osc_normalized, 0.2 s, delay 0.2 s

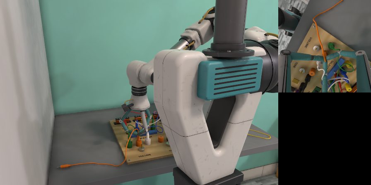R 424 -25 39, 1 1 -100, 100 -8 1, 5, tips 0 -6 165, 10 7 166, -6 5 166. Base. Camera -316 320 516, 86 -40 -31, -43 -90 -1

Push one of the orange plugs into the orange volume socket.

[0.003, 0.000, -0.005, 0.000, 0.000, 0.000, 0.65, 0.000, 0.000, 0.000, 0.000, 0.000, 0.000, 0.000, 0.000, 0.000, 0.000, 0.000, 0.000]
